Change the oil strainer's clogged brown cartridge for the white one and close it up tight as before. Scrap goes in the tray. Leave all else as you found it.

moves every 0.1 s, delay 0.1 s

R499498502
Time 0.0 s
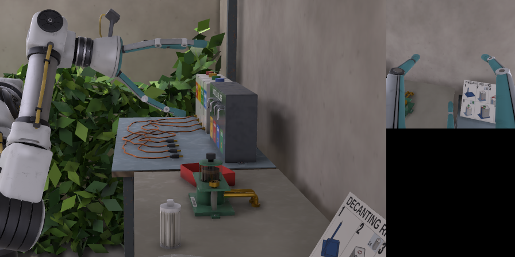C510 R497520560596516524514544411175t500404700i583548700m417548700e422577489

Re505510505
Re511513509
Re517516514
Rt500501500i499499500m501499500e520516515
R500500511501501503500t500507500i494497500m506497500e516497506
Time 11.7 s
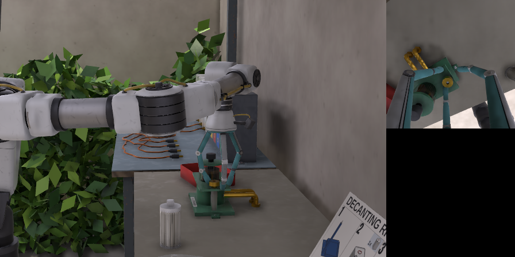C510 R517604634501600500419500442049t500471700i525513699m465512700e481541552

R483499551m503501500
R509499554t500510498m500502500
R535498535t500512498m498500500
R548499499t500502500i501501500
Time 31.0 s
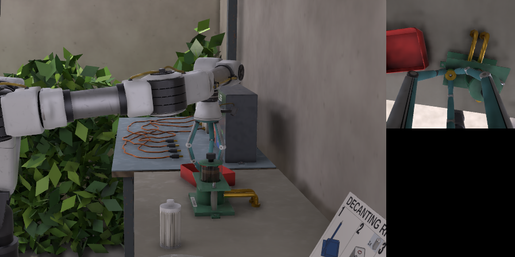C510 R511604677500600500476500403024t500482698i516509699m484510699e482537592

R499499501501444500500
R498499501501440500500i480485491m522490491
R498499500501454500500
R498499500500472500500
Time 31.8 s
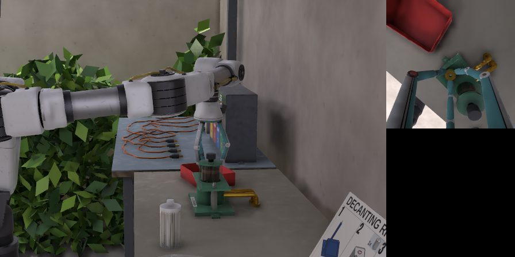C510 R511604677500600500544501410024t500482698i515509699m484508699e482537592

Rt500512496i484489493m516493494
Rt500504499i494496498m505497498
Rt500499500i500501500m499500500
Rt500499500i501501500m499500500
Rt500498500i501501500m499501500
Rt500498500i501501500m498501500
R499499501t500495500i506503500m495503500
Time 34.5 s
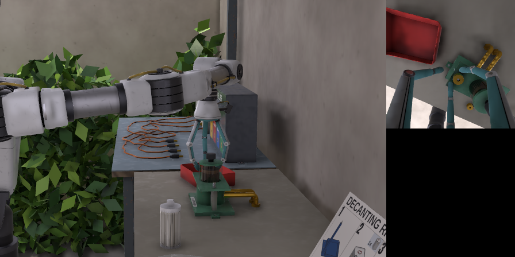C510 R513604683499600500510500400046t500472699i525517699m475514699e480537600

R503498449i501497500m505502500
R477499450i501499500m513509500
R457499477m516506499
R448498510m503500499
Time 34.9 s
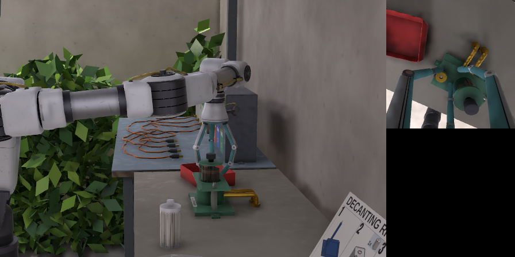C510 R516604672500600500509500400046t500471699i525514699m473515700e482537589

R460499536t500513498m499500500
R491498550t500511498
R526500543t500502500
R546500524t500499500i500494500
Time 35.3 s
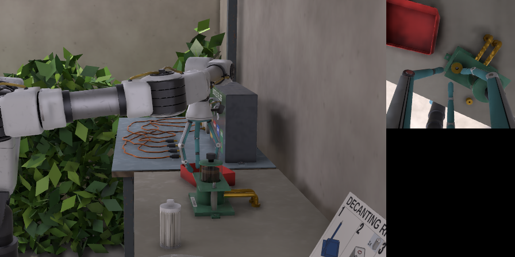C510 R505603679500600500509500400048t500473699i522528699m476514699e482537592

R546500493t500498501i499485500
R532500463i499493500
R503498449i501497500
R477499450m513508499
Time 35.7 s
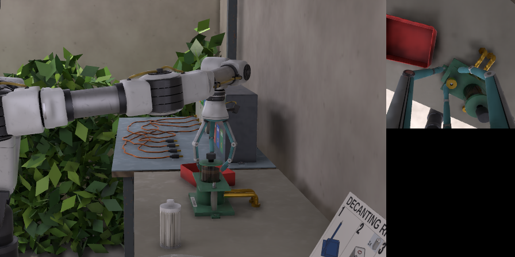C510 R516604679499600500510500400052t500471700i524514699m460505700e480538599

R457499477m516505499
R448498510m503501500
R460499537t500513498m499500500
R491498551t500511498
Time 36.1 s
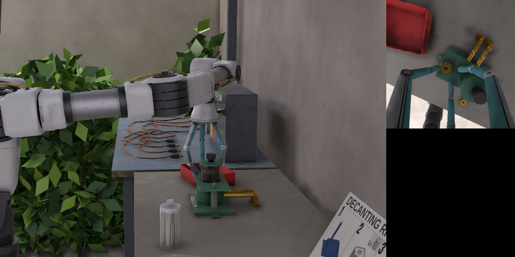C510 R506604672501600501510501400046t500469700i525514699m477515699e483537585

R526500544t500501499
R546500524t500499500i500493500
R545500492i498485499
R532500462i499495499
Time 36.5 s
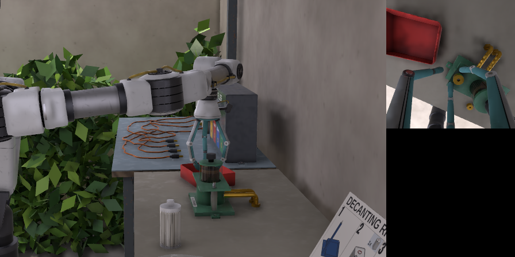C510 R513603683499600500510500400046t500472699i525517700m475514699e480537600

R503499448i501498500m505502500
R477499450m513509500
R457499477m517507499
R448498511m503500500
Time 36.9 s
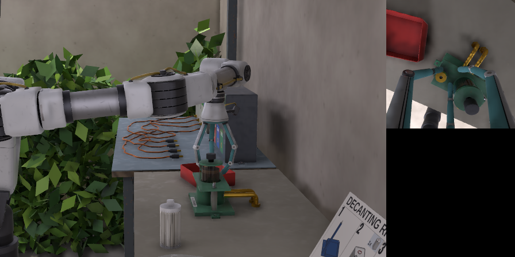C510 R515604671501600501509501400049t500465700i525514699m475514700e482538589

R460499537t500513498m499500500
R491498550t500511498
R526500543t500501500
R546500524i500493500m499500500
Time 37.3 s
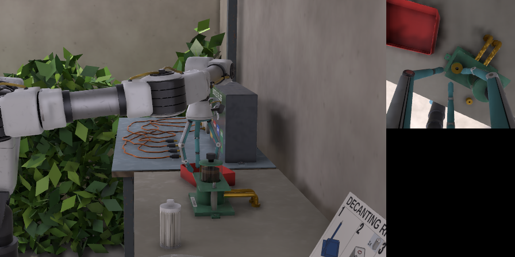C510 R506603679500600500509500400049t500473699i523529700m476514700e482537592

R545500493i497485499
R532499462t500499500i498495499
R503498448i501498500
R477499450m513509499
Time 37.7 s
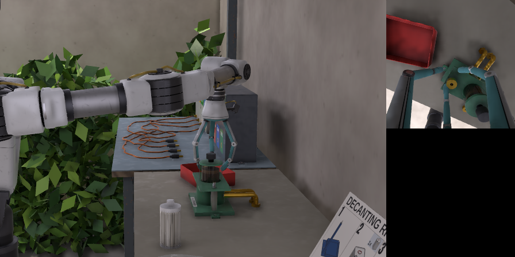C510 R516603679499600500510500401052t500471699i524514699m460505700e480537599

R457499477m517506498
R448499511m503500500e500497496
R460499537t500513499
R491498550t500511499m498499501
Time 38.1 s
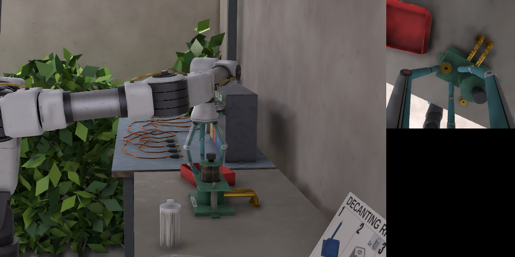C510 R506603672500600501510501400046t500468700i525514700m477515699e483537585

R526500543t500502500
R546500524t500499500i500493500m499500500
R545499493i497485499
R532499462i498495499
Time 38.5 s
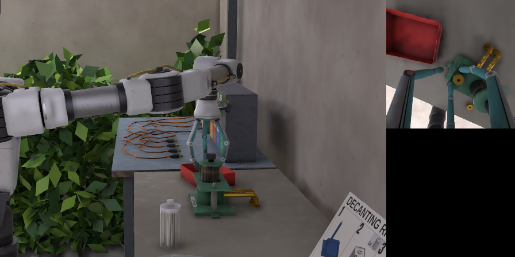C510 R513603683499600500510500400046t500472700i525517700m475514700e480537600

R503498448t500499500i501498500
R477499450m513508499
R457499477m517506498
R448498510m503500500
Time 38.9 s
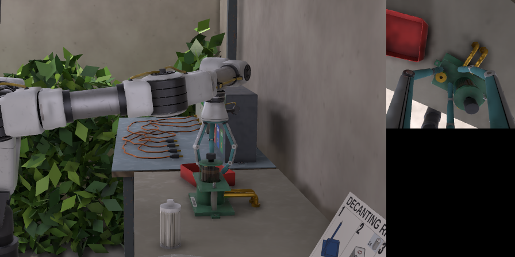C510 R515603671501600501509501400049t500465701i525514700m475514699e482537589

R461499537t500514498m499500500
R491498551t500511498
R526500544t500502500
R546500524t500499500i500493499
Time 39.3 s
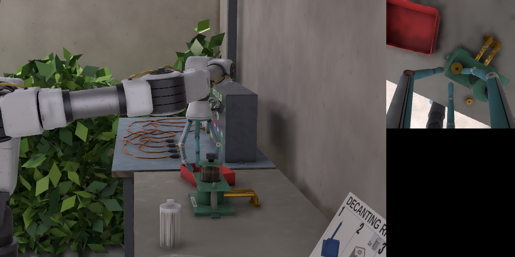C510 R506603679500600500509500400049t500473699i523529700m476515699e482536592

R545499492i497485499
R532499463i498495499
R503498453t500499500i501498500
R481499458m513509500
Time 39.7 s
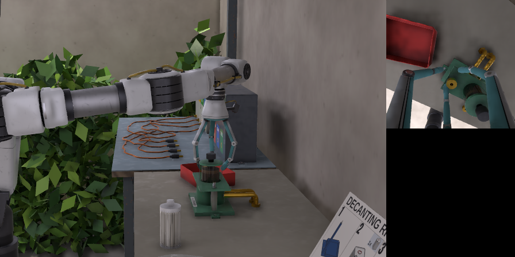C510 R516603679499600500510500401052t500472699i524514699m460505700e480537599

R476499485m517506499
R480499512m503500500
R487499520t500507499m499499500
Rt500508499
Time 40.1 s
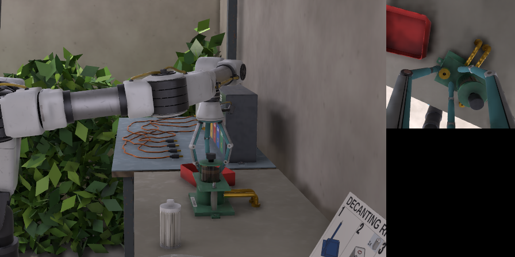C510 R512603674500600501510501400046t500468700i525514699m477515699e483537588

Rt500503500
Rt500500501
Rt500499500
R498499501t500499500
hold
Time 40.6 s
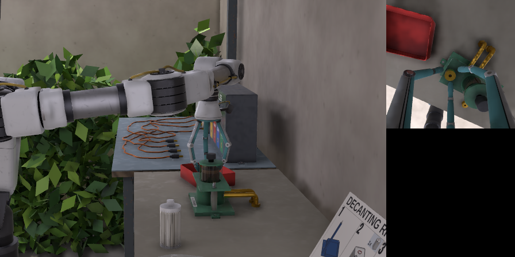C510 R511603676500600500510500400044t500472700i525514699m475514699e482537592

hold
R511499496
R520499489
R508499478
R486499472
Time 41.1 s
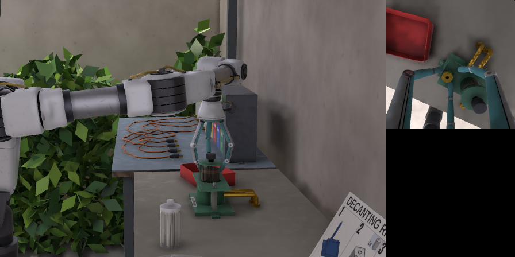C510 R514603675500600500510500400045t500471700i525514699m475514699e482537592

R463499488
R453498511
R467499536t500514498
R494499551t500508498
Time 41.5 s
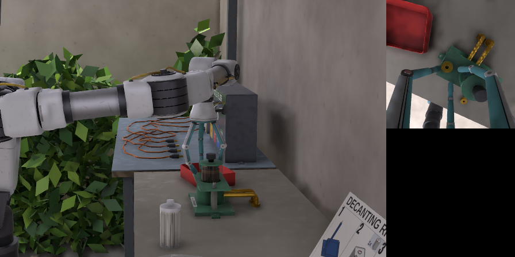C510 R506603672500600501510501400046t500469700i525514699m475514699e483537585

R526500544t500501500
R545499524t500498500i500493500
R545499493i497485500
R532499462t500499500i498495500
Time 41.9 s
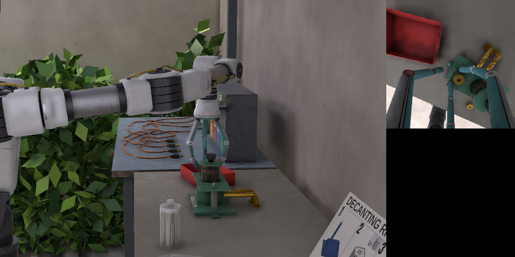C510 R512603683499600500510500400046t500471699i525517700m475514699e480537600

R502498448i501497500
R477499450i501499500
R457499478m514504499
R448499511m503501500
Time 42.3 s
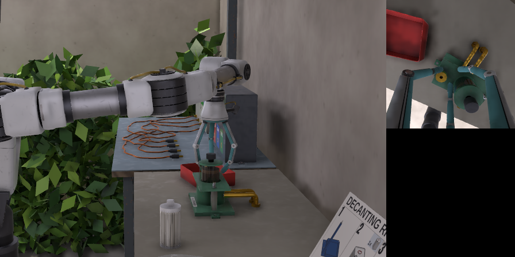C510 R515603671501600501509501400050t500464700i525514700m474515700e482537589

R462500536t500514499m500499500
R493499551t500509499m498499500
R526500544t500501500
R545499524i500494500
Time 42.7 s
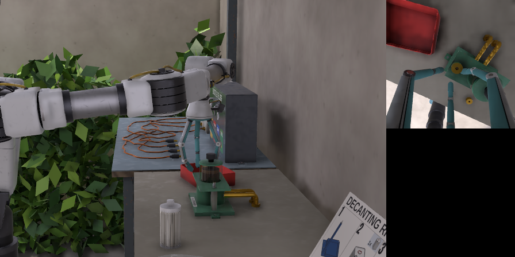C510 R505603677500600500510500400046t500473699i523523700m476514700e482536592

R540499494t500498500i494488499
R525499468i499496499
R500499468i501497500
R484499481i501499500m510507499
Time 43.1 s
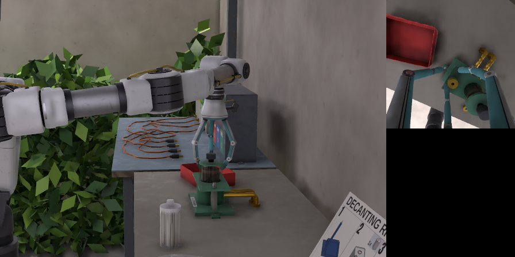C510 R516603680499600500510500400051t500471699i524515699m463510700e480537599

R480499497m513501498
R483499504m503500500
hold
Rm498499500
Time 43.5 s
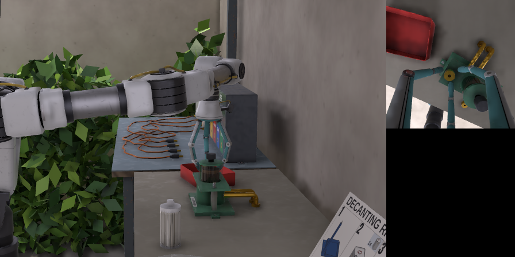C510 R511603677500600500510500400044t500471699i525515700m477515699e482537592

Rm499499500
hold
Rt500502500i498498500m502499500
R499498500t500505500i496497500m504498500
Ri496497500m504498500
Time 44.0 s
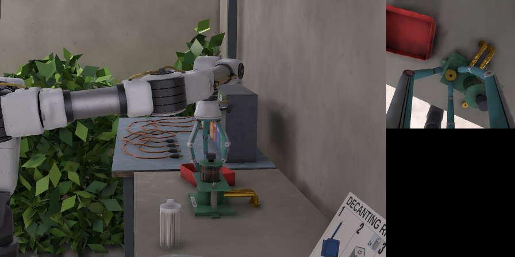C510 R511603677500600500510500400042t500473699i524513700m476514699e482537593

R499498500500499500500t500505500i496498500m504498500
Rt500505500i496498500m504498500
Rt500504500i496498500m504498500
Rt500505500i496498500m504498500
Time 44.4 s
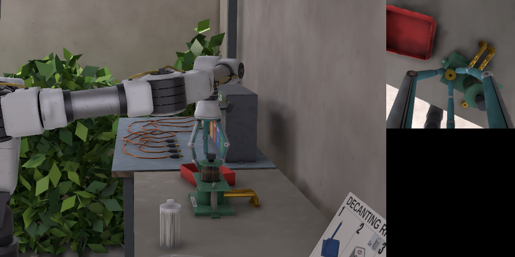C510 R511602677500600500511500401031t500479699i519511699m481511699e482537592

Rt500499500i499500500m504497500
Rt500504499i494496498m505496498
Rt500510496i487492495m511493495
Rt500515495i482490493m517491493
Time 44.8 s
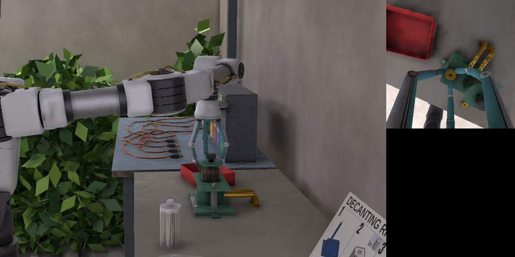C510 R511602677500600500511500401026t500480699i517510700m483509699e482537592

R498498501
R498496501
R498494500t500512496i484489493
R499494501
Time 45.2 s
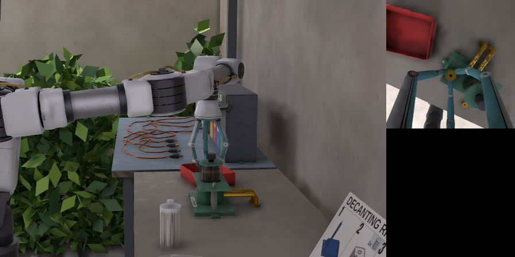C510 R511602677500600500511500401024t500482698i516510699m484509699e482537592

R499494501
hold
hold
R498498500
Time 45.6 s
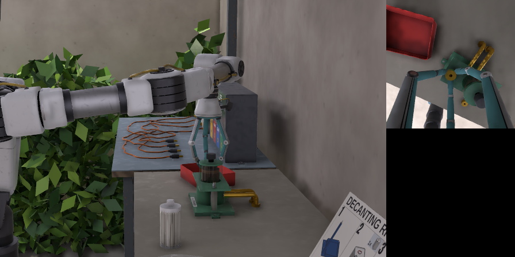C510 R511601677500600500511500401024t500482698i516510699m484509699e482536592

hold
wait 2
R497490501
R493482500
R479478499
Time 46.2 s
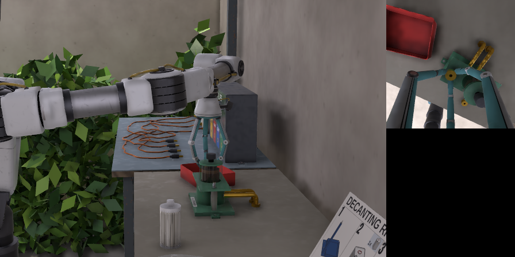C510 R511601677500600500511500401024t500482698i516510699m484509699e482536592

R463482497
R446490495t500512497i484489494m517492494
R437498494
R435514494e503504485
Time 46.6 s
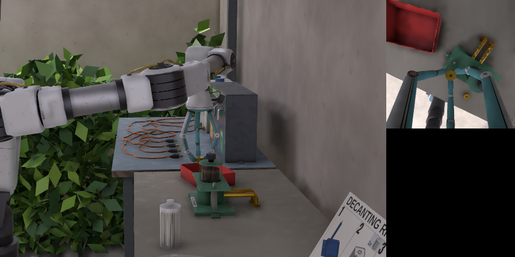C510 R503595676500600500511500401024t500482698i516509699m484510699e482533589

R440530494
R453547495
R467557497
R481557498
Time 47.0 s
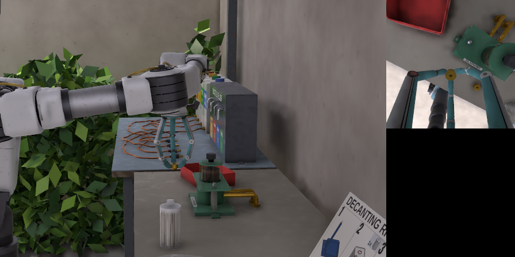C510 R485602674501600500511500401024t500482699i516509699m484510699e483535585

R489550500
R494539500
R497528500
R498517501
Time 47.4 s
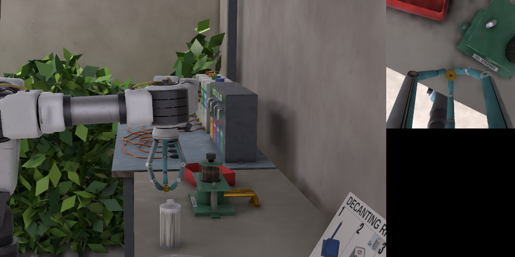C510 R480618674500600500511500401024t500482699i516509699m484510699e483543585

hold
hold
hold
hold
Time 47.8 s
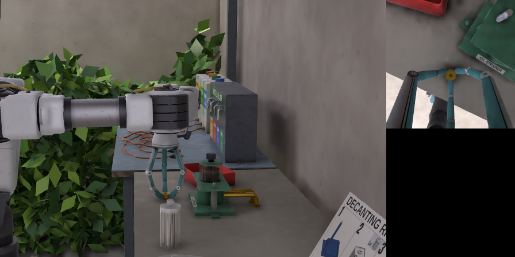C510 R480623674500600500511500401024t500482699i516509699m484510699e484546585

Rt500509498i488492496m512493496
Rt500503499i496497499m504498499
Rt500499500i501500500m499500500
Rt500499500i501501500m499501500
Rt500499500i501501500m499501500
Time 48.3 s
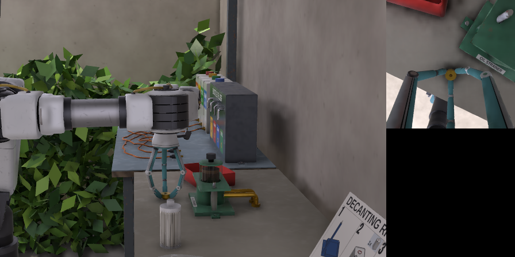C510 R480623674500600500511500401027t500481699i518510699m483510699e484546585

Rt500498500i502501500m498501500
R499499500t500494500i505502500m495503500
Rt500494500i504502500
Ri503502500
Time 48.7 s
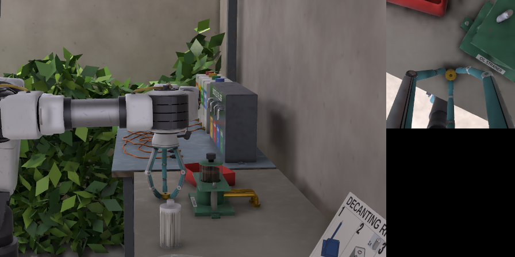C510 R480623674500600500511500401034t500477699i520511700m480512699e484546585

hold
Rt500499500m499500500
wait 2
R499488501t500494500i505503500m495503500
R499476501t500489500i510506500m490506500
R500457501500497500500t500485500i514508500m486508500
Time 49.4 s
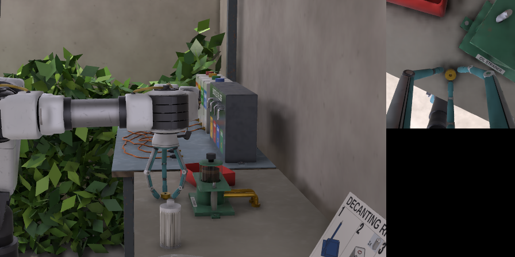C510 R480622674500600500511500401045t500471699i525514700m475514699e484546585

R501444500499494500500t500485500i513508500m486508500
R504434498499491500500i509505500m491505500
R507429497499489500500
R514428493500488500500
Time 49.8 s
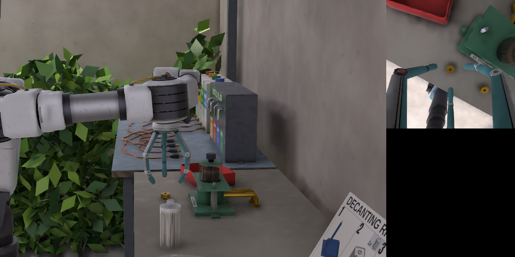C510 R480608673500600500515500401082t500452699i540523700m459524699e483538585

R522431490500488500500
R534440484500488500500
R545453479500488500500
R555472475500488500500
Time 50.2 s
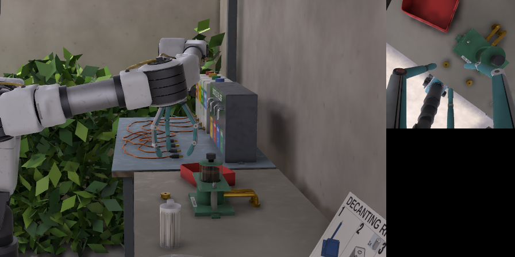C510 R486587671500600500528500404084t500451699i542524700m458524699e482528583

R561490472499489499500
R559509473499489499500
R551523476499490499500
R535533484500492499500
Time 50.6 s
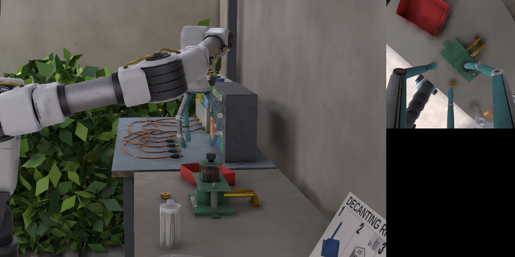C510 R504581662500600500539500408084t500451699i542524700m458524699e482527578

R520537491500494499500
R507533497
R501526500
R499516500
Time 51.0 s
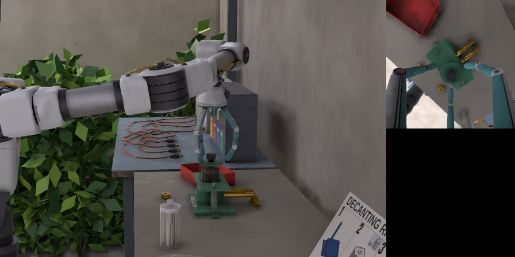C510 R513592658500600500546500411084t500451699i542524700m458524699e483532575

hold
R499503501
hold
hold
